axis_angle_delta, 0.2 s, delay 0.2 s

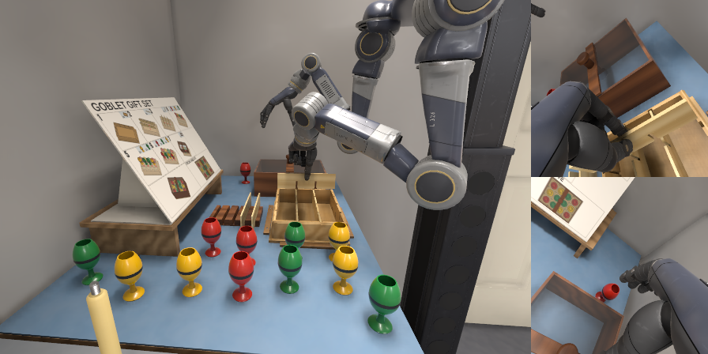R 383 -277 253, 0 0 -100, 100 0 0, 96, tips 15 -12 123, 21 106 124, 4 106 125, -13 107 122, -28 104 102. L 288 -54 127, 0 -7 -100, -7 100 -7, 0, tips 15 -38 124, 16 -52 126, 7 -44 69, -10 -40 61, -21 -40 55. Base. Camera 340 719 364, 9 -95 -30, -100 -9 -1

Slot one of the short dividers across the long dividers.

right position: 0.0 0.0 0.0
left position: -0.1 0.0 -0.4; rotation: -0.41 -0.79 -0.46 1.1; gripper: 0.0; thumb: 0.1 -0.9 -0.3; index: 0.2 0.9 -0.3; middle: 0.0 0.0 0.0; ring: 0.0 0.0 0.0; little: 0.1 0.0 0.0
base: 0.0 0.0 0.0
